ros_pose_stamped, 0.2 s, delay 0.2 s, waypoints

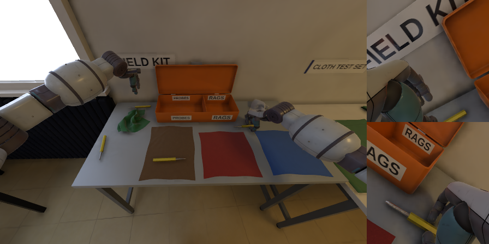R 780 -425 820, 1 0 -100, 100 7 1, 8, tips 24 38 133, 26 78 135, 9 54 93. L 937 301 1002, 10 1 -100, -99 -9 -10, 32, tips 22 -32 153, 29 -84 155, 6 -84 154. Base. Head 0 45. Camera 196 0 1447, 71 0 -71, 0 -100 0
right_pose: {position: {x: 0.7798, y: -0.4253, z: 0.8197}, orientation: {x: 0.681, y: 0.733, z: 0.000, w: 0.003}}
right_gripper: {position: 0.0083}
right_thumb: {thumb_x: 0.0240, thumb_y: 0.0376, thumb_z: 0.1332}
right_index: {index_x: 0.0261, index_y: 0.0785, index_z: 0.1354}
right_middle: {middle_x: 0.0086, middle_y: 0.0541, middle_z: 0.0929}
left_pose: {position: {x: 0.9372, y: 0.3009, z: 1.0025}, orientation: {x: -0.736, y: 0.675, z: -0.033, w: 0.035}}
left_gripper: {position: 0.0321}
left_thumb: {thumb_x: 0.0215, thumb_y: -0.0319, thumb_z: 0.1533}
left_index: {index_x: 0.0295, index_y: -0.0842, index_z: 0.1550}
left_middle: {middle_x: 0.0060, middle_y: -0.0845, middle_z: 0.1543}
base: {forward: 0.0000, left: 0.0000, turn_left: 0.000}
head: {pan: 0.001, tilt: 0.786}

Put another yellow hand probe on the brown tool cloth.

right_pose: {position: {x: 0.7797, y: -0.4252, z: 0.8189}, orientation: {x: 0.681, y: 0.733, z: 0.003, w: 0.001}}
right_gripper: {position: 0.0017}
right_thumb: {thumb_x: 0.0241, thumb_y: 0.0413, thumb_z: 0.1331}
right_index: {index_x: 0.0268, index_y: 0.0706, index_z: 0.1352}
right_middle: {middle_x: 0.0086, middle_y: 0.0542, middle_z: 0.0927}
left_pose: {position: {x: 0.9370, y: 0.3007, z: 1.0023}, orientation: {x: -0.736, y: 0.675, z: -0.033, w: 0.035}}
left_gripper: {position: 0.0317}
left_thumb: {thumb_x: 0.0217, thumb_y: -0.0314, thumb_z: 0.1531}
left_index: {index_x: 0.0295, index_y: -0.0845, index_z: 0.1550}
left_middle: {middle_x: 0.0059, middle_y: -0.0839, middle_z: 0.1546}
base: {forward: -0.0001, left: 0.0001, turn_left: -0.001}
